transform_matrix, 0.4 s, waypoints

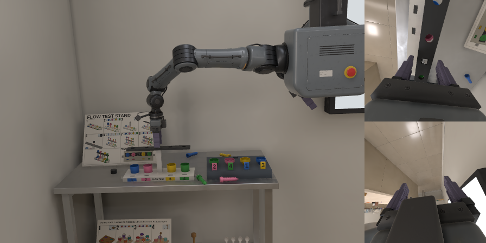R 214 -22 310, -11 -57 -81, 98 -18 0, 94. L 198 727 165, 0 0 -100, 100 -9 0, 58. Camera -1440 618 606, 98 -1 -20, -2 -100 -5
right matrix: 0.149 0.983 -0.110 0.214 0.800 -0.185 -0.571 -0.022 -0.582 -0.003 -0.814 0.310; gripper: 0.094
left matrix: 0.087 0.996 -0.002 0.198 0.996 -0.087 0.005 0.727 0.005 -0.003 -1.000 0.165; gripper: 0.058

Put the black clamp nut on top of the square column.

right matrix: 0.148 0.983 -0.109 0.214 0.800 -0.184 -0.571 -0.022 -0.582 -0.003 -0.813 0.310
left matrix: 0.009 1.000 -0.004 0.211 0.988 -0.008 0.155 0.760 0.155 -0.005 -0.988 0.185
